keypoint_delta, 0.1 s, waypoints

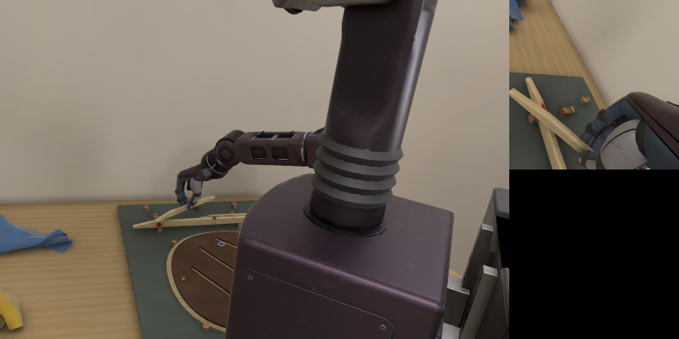R -97 488 1008, -4 100 4, -81 -6 59, 5, tips 13 30 104, 20 47 105, 5 47 105, -8 34 53, -18 33 48. Base. Camera 558, 5 35 93, 99 -13 0

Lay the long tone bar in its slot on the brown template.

R528501463496499505498499488t500503499i500499500m500499499r500500500l501500500 B500500500
